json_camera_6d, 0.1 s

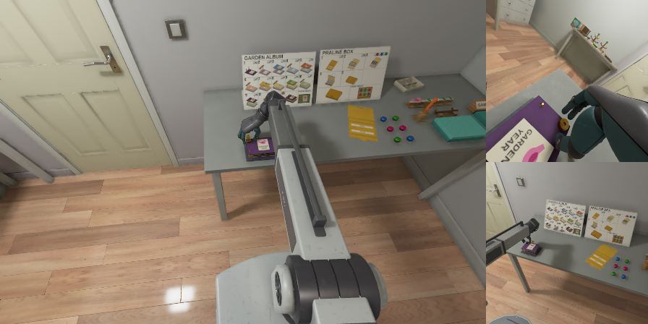R 30 -108 1057, 0 57 82, -97 19 -13, 35, tips 14 23 122, 24 74 123, 6 72 123, -9 30 76, -18 31 68. Base. Camera 864, 0 -57 -82
{"arm": {"position": [0.030, -0.108, 1.057], "rotation": [0.227, 0.800, -0.555, -0.974, 0.187, -0.128], "gripper": 0.035, "thumb": [0.014, 0.023, 0.122], "index": [0.024, 0.074, 0.123], "middle": [0.006, 0.072, 0.123], "ring": [-0.009, 0.030, 0.076], "little": [-0.018, 0.031, 0.068]}, "base": [0.000, 0.000, 0.000]}

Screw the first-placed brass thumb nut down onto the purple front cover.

{"arm": {"position": [0.030, -0.107, 1.056], "rotation": [0.358, 0.767, -0.532, -0.934, 0.295, -0.203], "gripper": 0.035, "thumb": [0.014, 0.023, 0.122], "index": [0.024, 0.073, 0.123], "middle": [0.006, 0.072, 0.123], "ring": [-0.009, 0.031, 0.077], "little": [-0.018, 0.032, 0.070]}, "base": [0.000, 0.000, 0.000]}
